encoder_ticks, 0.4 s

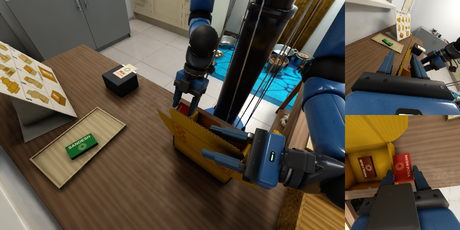R joints -31 -8 117 -9 -94 29, 404 -62 880, 30 -1 -96, 0 -100 1, 54. L joints 13 13 84 79 -95 111, 544 96 1003, 16 -97 -20, -95 -20 25, 44. Torso joints 725. Base. Camera 736 127 1308, -51 -36 -78, -60 80 2
1696,1961,3376,1945,976,2380,54,2192,2200,3004,2946,969,3312,44,725,0,0,2048

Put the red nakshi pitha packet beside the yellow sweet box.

1668,1970,3339,1941,1000,2410,52,2192,2200,3003,2946,969,3312,44,725,0,0,2048
